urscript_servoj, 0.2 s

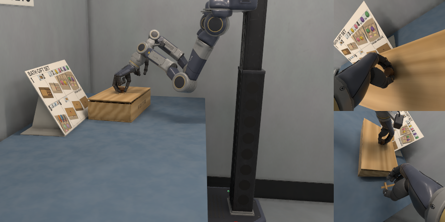R joints 35 28 -22 99 44 -102 -45, 473 -218 167, 0 0 -100, 64 77 0, 32, tips 15 24 124, 21 70 126, 4 70 125, -12 71 122, -27 73 109. L joints -12 30 -24 85 -17 -89 48, 539 40 115, 1 2 -100, -96 -27 -1, 13, tips 14 -33 123, 24 -62 124, 5 -61 124, -10 -42 56, -22 -42 51. Torso joints 637. Base. Camera 194 1793 475, 6 -96 -26, -100 -7 2
servoj([0.6069, 0.4935, -0.3841, 1.7346, 0.7730, -1.7772, -0.7868]) # right
rq_move(171) # right
set_thumb([0.015, 0.024, 0.124]) # right
set_index([0.021, 0.070, 0.126]) # right
set_middle([0.004, 0.070, 0.125]) # right
set_ring([-0.012, 0.071, 0.122]) # right
set_little([-0.027, 0.073, 0.109]) # right
servoj([-0.2075, 0.5245, -0.4260, 1.4842, -0.3037, -1.5480, 0.8329]) # left
rq_move(219) # left
set_thumb([0.014, -0.033, 0.123]) # left
set_index([0.024, -0.062, 0.124]) # left
set_middle([0.005, -0.061, 0.124]) # left
set_ring([-0.010, -0.042, 0.056]) # left
set_little([-0.022, -0.042, 0.051]) # left
set_torso([0.637])
set_base([0.000, 0.000, 0.0000])

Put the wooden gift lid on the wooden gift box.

rq_move(172) # right
servoj([-0.2065, 0.5211, -0.4261, 1.4854, -0.3051, -1.5444, 0.8329]) # left
rq_move(255) # left
set_thumb([0.016, -0.055, 0.115]) # left
set_index([0.021, -0.048, 0.119]) # left
set_middle([0.006, -0.051, 0.119]) # left
set_little([-0.021, -0.042, 0.051]) # left
set_base([0.000, 0.000, -0.0005])
